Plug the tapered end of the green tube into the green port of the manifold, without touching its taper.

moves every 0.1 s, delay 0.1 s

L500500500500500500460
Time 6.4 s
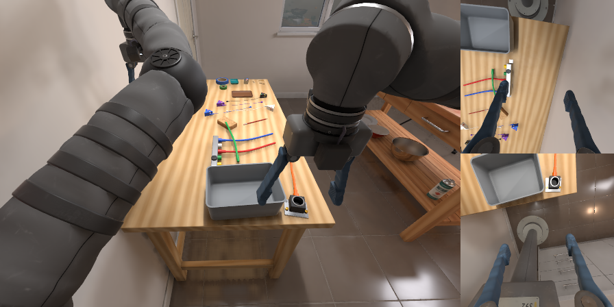C541 R536577303500600500600500501124e617532300 L443571391500600500400500499124e482529321

L502502501500503500460
L506505502499507500460
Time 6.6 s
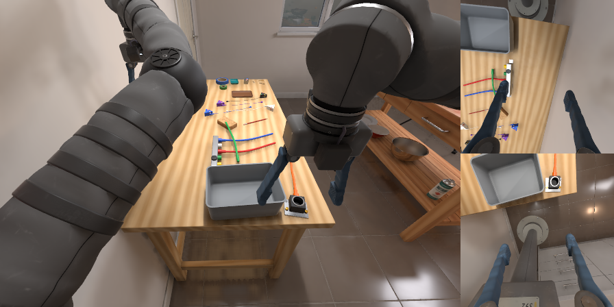C541 R536577303500600500600500501124e617532300 L443571391500600500400500499124e482529321

L511509503498513500500
L514512504498518500460e502521505
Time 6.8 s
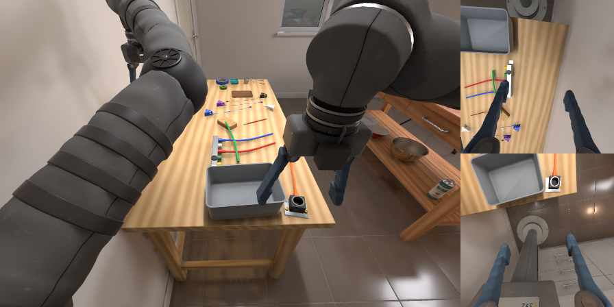C541 R536577303500600500600500501124e617532300 L444571391500600500400500504115e482529321

L517514505498522500460e503532508
L521518507498526501460e503537508
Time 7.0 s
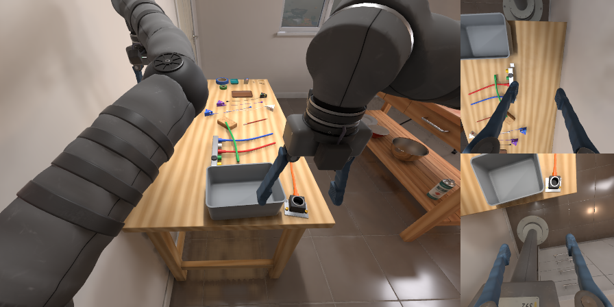C541 R536577303500600500600500501124e617532300 L447573392500600498401500514078e483530321

L530524509497537501468e502539507
L538531511495547502500e502541506
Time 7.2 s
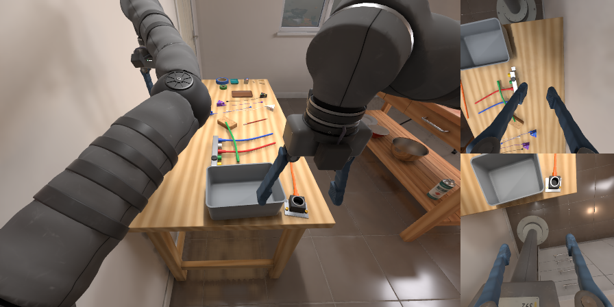C541 R536577303500600500600500501124e617532300 L450576393499600497404500529038e483537322

L543537513495554503500e502542504
L545539514495557504500e503539502
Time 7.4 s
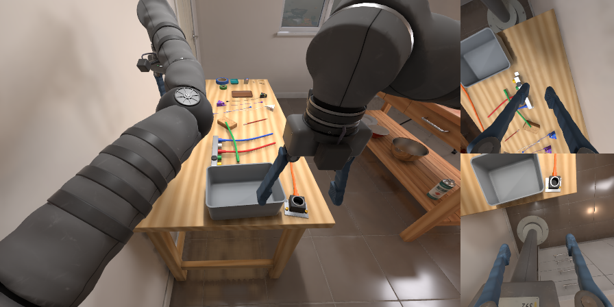C541 R536577303500600500600500501124e617532300 L457581395496600495416500555036e483543324

L545539514496558504500e504537500
L545539515497559505500e504535498
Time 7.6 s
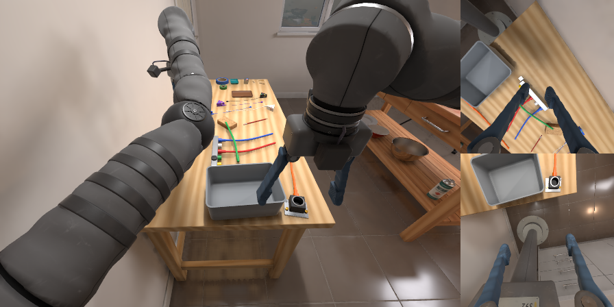C541 R536577303500600500600500501124e617532300 L464588398492599494438500579036e484550324

L545539515498559505500e505534497
L546539516499559505500e506534495
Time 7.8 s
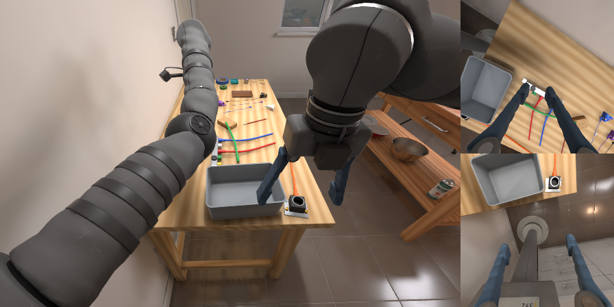C541 R536577303500600500600500501124e617532300 L472594400487599496468500595036e484556324

L546539516500559505500e507534494
L546539517502558505500e507535492
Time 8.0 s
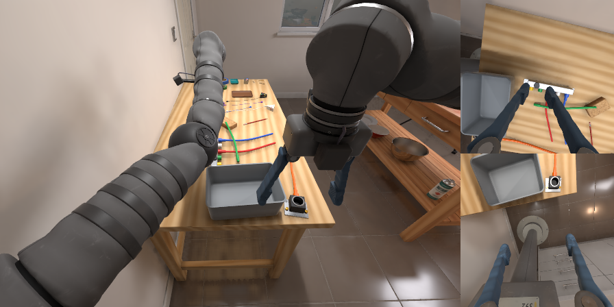C541 R536577303500600500600500501124e617532300 L477599402484599498493501600036e485561324

L547541517503558505500e508538490
L547543518504559504500e506540489
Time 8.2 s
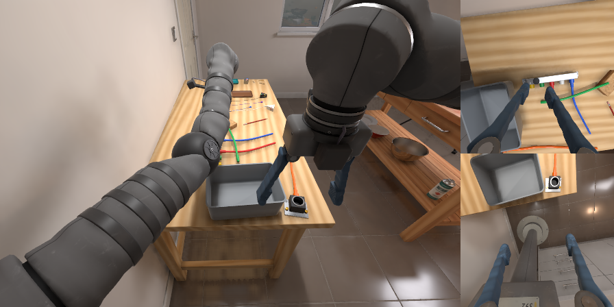C541 R536577303500600500600500501124e617532300 L486607405480598506534501594036e486566323

L548547518505559503500e502542489
L547549518506558502500e497542490
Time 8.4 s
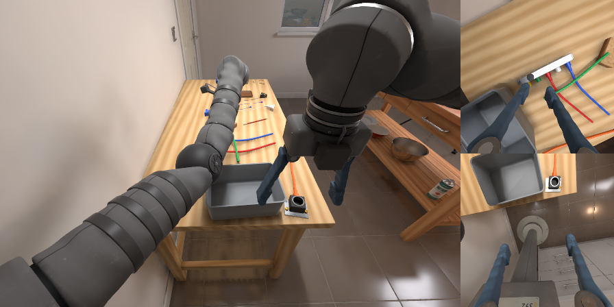C541 R536577303500600500600500501124e617532300 L494615408481597514563502577036e487572321

L545550517506553501500e493540491
L539547515506546501500e490534493
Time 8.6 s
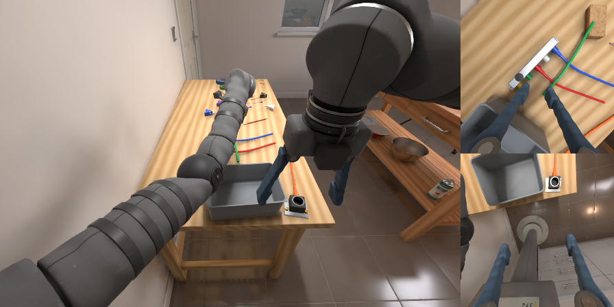C541 R536577303500600500600500501124e617532300 L502623411485596521585502552036e487578320

L530538511505534500500e490525496
L520526508504523499500e491518498
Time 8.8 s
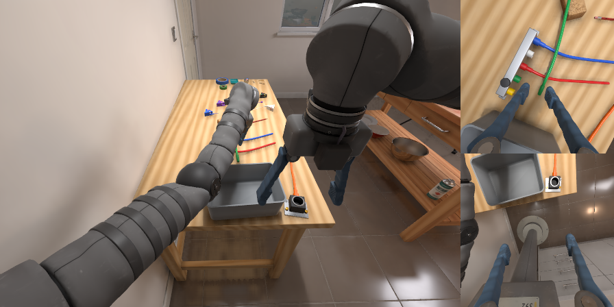C541 R536577303500600500600500501124e617532300 L508631413490596527596502529036e485584319

L511514505503513498500
hold
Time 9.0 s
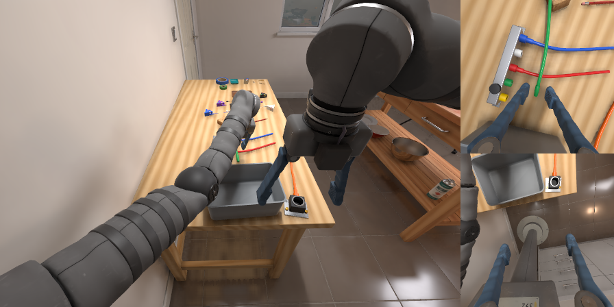C541 R536577303500600500600500501124e617532300 L511636414493595530599502517036e484587318

hold
L500499502
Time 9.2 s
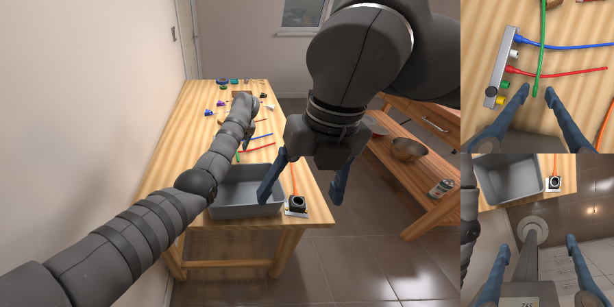C541 R536577303500600500600500501124e617532300 L512637414495595530599501514036e483588318

hold
hold
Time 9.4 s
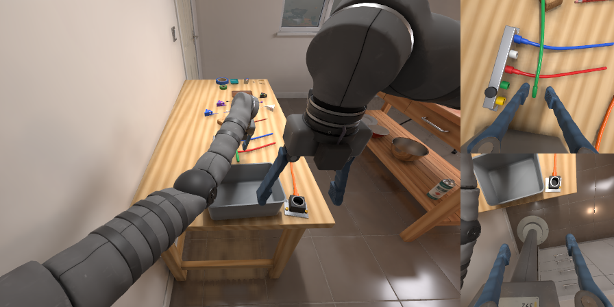C541 R536577303500600500600500501124e617532300 L512637414496595531599500513036e483589318

hold
L499503501
L498508502
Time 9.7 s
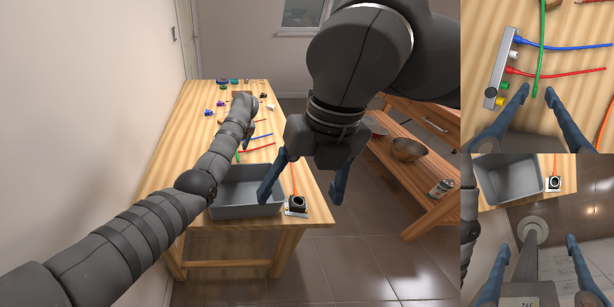C541 R536577303500600500600500501124e617532300 L512636414496595531599500513036e483589318

L498517503
L497524504500499500500
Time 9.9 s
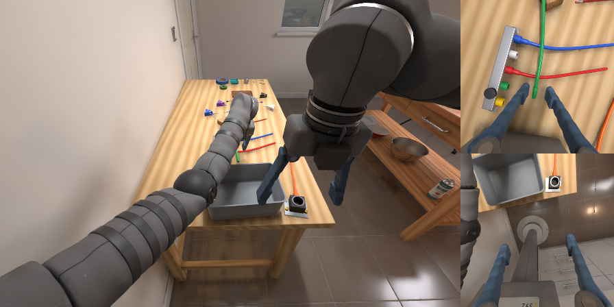C541 R536577303500600500600500501124e617532300 L512638415496595531599500514036e483589318

L498527504
L499526504
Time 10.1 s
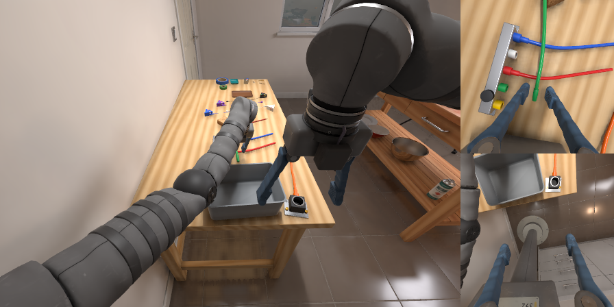C541 R536577303500600500600500501124e617532300 L511642415496595531599500514036e483589318

L499521503
L500516502
